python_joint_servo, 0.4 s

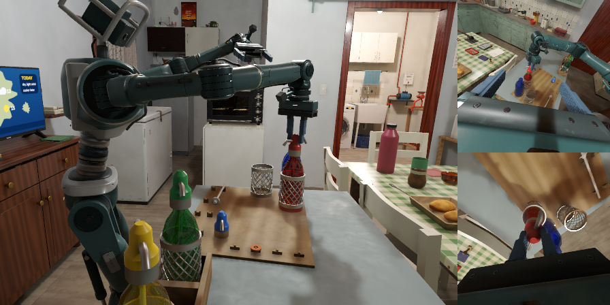R joints 99 42 -92 60 -86 97 164, 581 -346 240, 0 0 -100, -57 82 0, 27. L joints 104 13 -71 37 -39 80 -59, 595 -8 500, -3 -93 -37, -100 4 0, 110. Torso joints 480. Base. Camera 37 -1167 421, 35 91 -23, 93 -36 2
right.servo_j([1.723, 0.729, -1.601, 1.044, -1.507, 1.690, 2.856])
right.gripper.move(0.027)
left.servo_j([1.819, 0.229, -1.239, 0.654, -0.676, 1.400, -1.021])
left.gripper.move(0.110)
torso.move(0.480)
base.move(0.000, 0.000, 0.000)

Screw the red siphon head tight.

right.servo_j([1.719, 0.734, -1.601, 1.052, -1.507, 1.687, 2.872])
right.gripper.move(0.038)
left.servo_j([1.819, 0.227, -1.240, 0.651, -0.677, 1.401, -1.021])
